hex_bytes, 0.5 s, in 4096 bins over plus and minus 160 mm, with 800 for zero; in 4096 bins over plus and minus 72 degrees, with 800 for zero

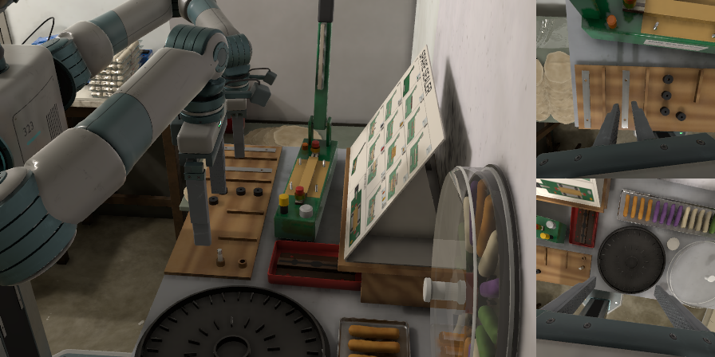R -106 578 831, 0 100 0, -10 0 -99, 128. L -96 800 1416, 0 100 0, 4 0 -100, 26. Base. Camera 870, -2 53 85, 100 3 0

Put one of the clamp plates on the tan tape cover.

8008008008008008000007F58028DE8057F98A4CB8800800800
